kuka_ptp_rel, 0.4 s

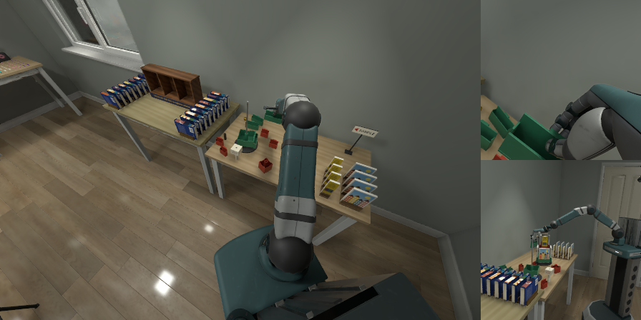R joints 27 49 74 0 16, 765 -334 294, 40 -2 -92, 72 -61 33, 6, tips 15 36 124, 21 57 125, 4 56 125. Torso joints 646. Base. Head -19 50. Camera 13 148 873, 60 -21 -77, -32 -95 0

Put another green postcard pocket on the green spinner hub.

PTP_REL {A1 -6.86, A2 1.62, A3 8.60, A4 -10.23, A5 0.26}
GRIP(0.0)
